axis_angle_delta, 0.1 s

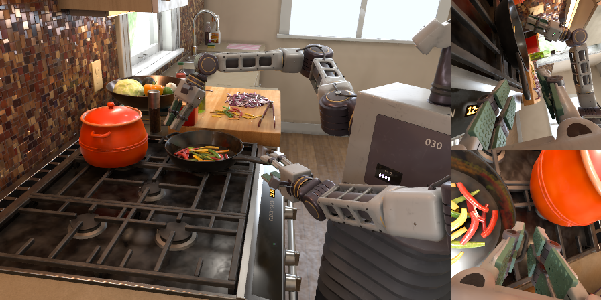R 317 -726 132, 52 -9 -85, 28 -92 27, 17. L 232 -323 105, -21 -97 -10, 3 -10 99, 46. Camera 929 359 592, -56 -72 -41, -80 60 3

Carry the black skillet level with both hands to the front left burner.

right position: 0.4 -1.0 -1.6; rotation: -0.56 -0.58 -0.59 0.1
left position: -1.0 -4.7 -0.9; rotation: 0.05 -0.33 0.94 0.2
